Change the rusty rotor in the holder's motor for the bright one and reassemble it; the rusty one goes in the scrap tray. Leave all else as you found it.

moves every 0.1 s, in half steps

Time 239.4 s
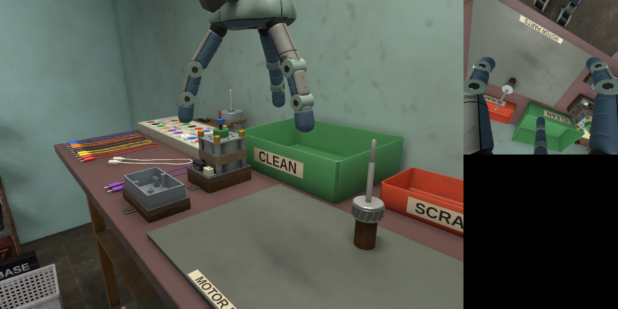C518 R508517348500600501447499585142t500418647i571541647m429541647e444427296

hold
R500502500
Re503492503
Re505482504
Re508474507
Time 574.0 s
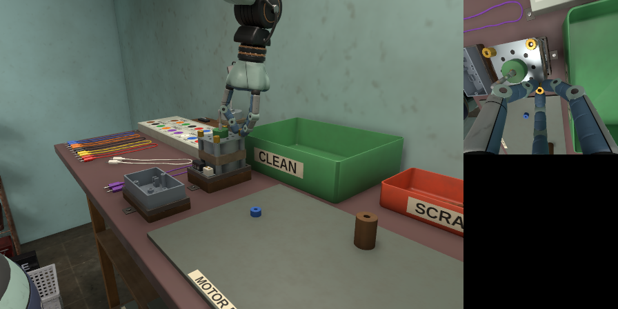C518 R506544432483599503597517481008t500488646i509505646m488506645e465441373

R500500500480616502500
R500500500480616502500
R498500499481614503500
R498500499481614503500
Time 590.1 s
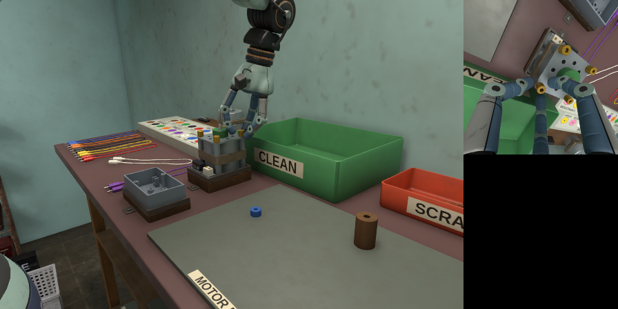C518 R506544432473596504432478570026t500479647i518510647m481511647e469445374

R500500500532388497500
R500500500530388496500t500505500i496497500m505497500
R500500500530386491500
R497500501527390488500t500505500i495497500m505497500
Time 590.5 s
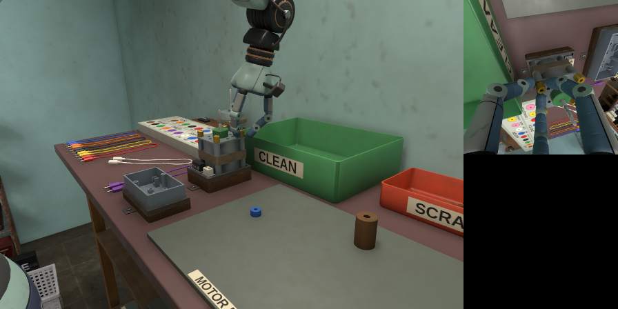C518 R506545432474597504404475491020t500482647i516509647m484509647e469444374

R497498501519412486500t500505500i495497500m505497500
R498498499509444484500t500505500i495498500m505497500
R500500500505470489500t500505500i495498500m505497500
Rt500502499i499499499m502499499
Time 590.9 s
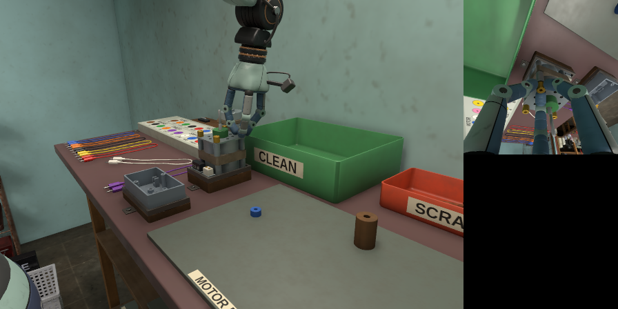C518 R506544432483598503417487446011t500487647i512507647m488507648e466441373

Rt500504497i494496496m506497496
Rt500508495i490493493m511494493
R500500500498510499500t500510495i487492492m514492492
R500500500491550500500
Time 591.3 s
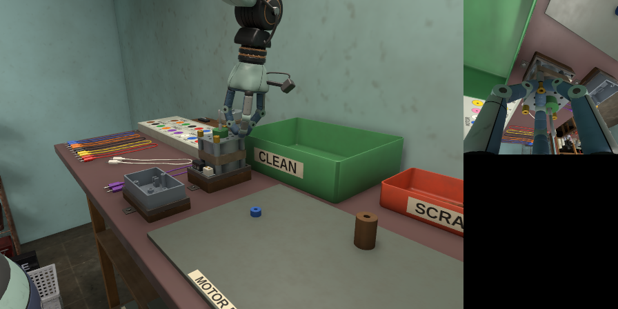C518 R506545432483599503416487447009t500488646i511506646m489506647e466441373

R500498500484592502500m513494493
R501498498481610503500
R499500497481614503500m512493493
R499498497480618502500
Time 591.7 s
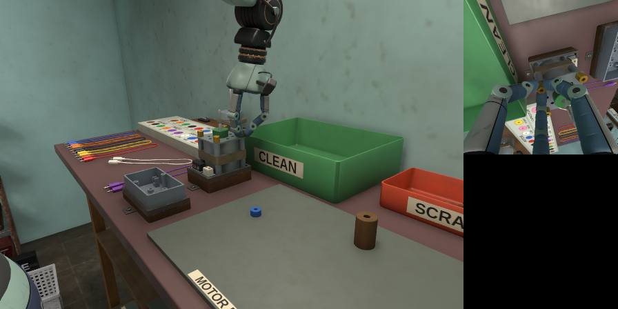C518 R506545432483598503404483521008t500488646i512505646m490507646e466441373

R498498499479618504500
R498498499481616505500i486495493m511491493
R498498499481616503500
R498498499480614502500i486497493m510491493
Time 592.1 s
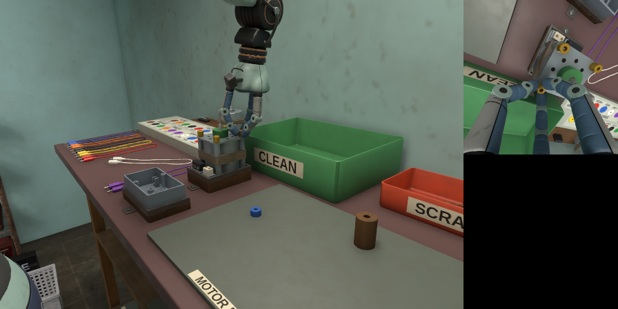C518 R506545432483598504455489589008t500488646i512504646m491507646e466441373

R498498499479618504500
R498498499479618504500
R498498499480616502500
R497498501480616502500i485498493m510490494
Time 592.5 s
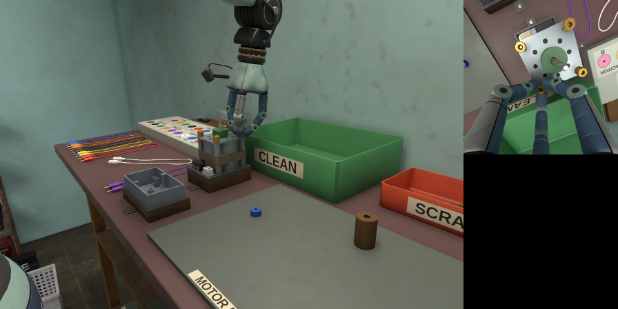C518 R506545432483599503540504592008t500488646i511504646m490507646e465441373

R497498501481618503500
R499498502481616503500
R500500500481616505500
R500500500481614505500
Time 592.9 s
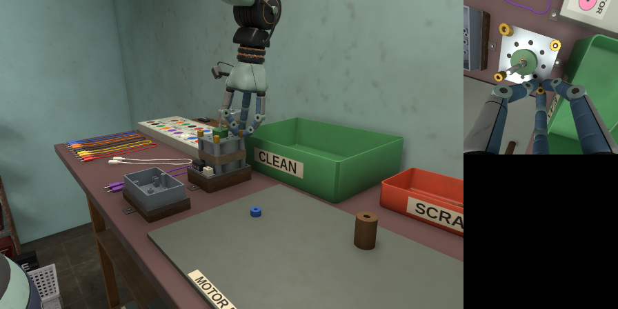C518 R505544432483599503595515527008t500488646i510505646m489507647e465441373

R500500500480616502500
R500500500480616502500
R500498500480618502500
R500498500481616503500m511489492
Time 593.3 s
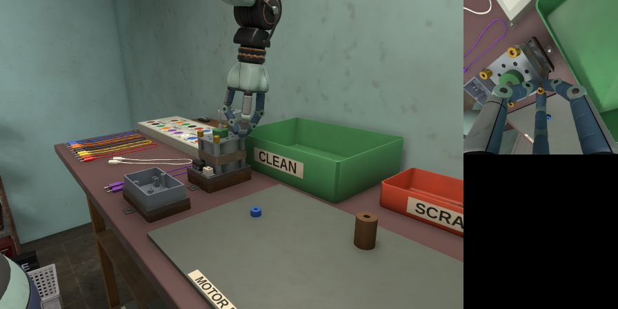C518 R506544432483599503581515444008t500488646i510505646m489507647e466441373

R498500499480618502500
R498500499480618502500
R498498499480618502500
R498498499481616503500
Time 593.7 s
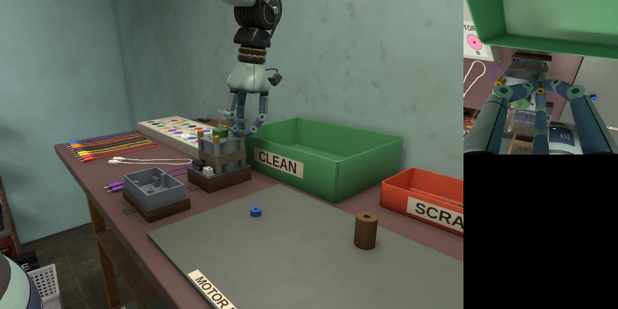C518 R506545432484599502508504400008t500488646i510505646m489507647e466441373

R497500501481614503500
R497498501486588503500
R497498501490556502500t500506497i490498495m509492494
R497498501496530505500t500502499i497499498m503497498
